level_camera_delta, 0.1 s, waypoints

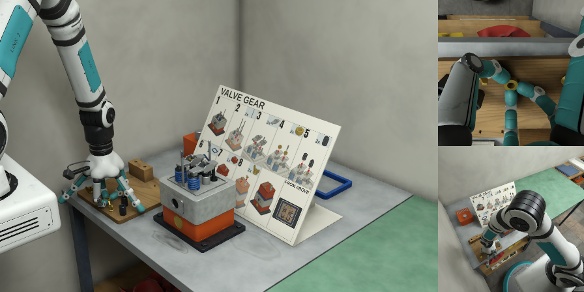R -309 743 1257, 0 100 0, 21 0 98, 15, tips 0 -16 133, 113 -37 129, 10 13 133, -9 12 133, -108 -35 133. Base. Camera 755, -1 42 91, 100 1 0

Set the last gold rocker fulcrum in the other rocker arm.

R500502499499500500485t500503497i494502506m498497497r502497497l502501501 B500500500
